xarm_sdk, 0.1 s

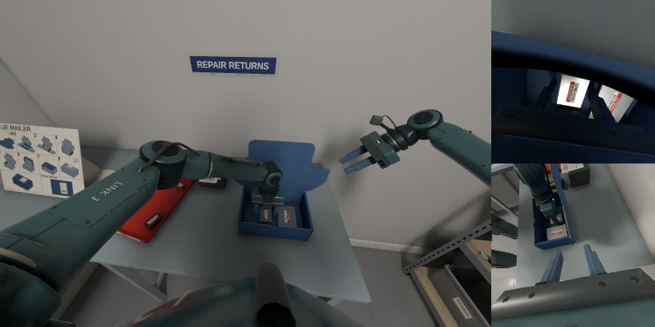R 561 -272 224, 1 67 -75, 100 -1 0, 40. L 489 -25 20, 0 -1 -100, 0 -100 1, 59. Base. Head 7 40. Camera 114 10 578, 76 9 -65, 12 -99 0
right.set_servo_cartesian([561.1, -272.0, 223.6, 179.8, -41.8, 89.5])
right.set_gripper_position(312)
left.set_servo_cartesian([489.3, -24.5, 19.5, 179.4, -0.2, 0.2])
left.set_gripper_position(459)
base.move(0.0, 0.0, 0.0)
head.move(6.8, 40.2)

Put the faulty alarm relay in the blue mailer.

right.set_servo_cartesian([560.9, -272.0, 223.8, 179.8, -41.8, 89.5])
left.set_servo_cartesian([489.2, -24.5, 25.0, 179.4, -0.2, 0.2])
base.move(0.0, 0.1, 0.0)
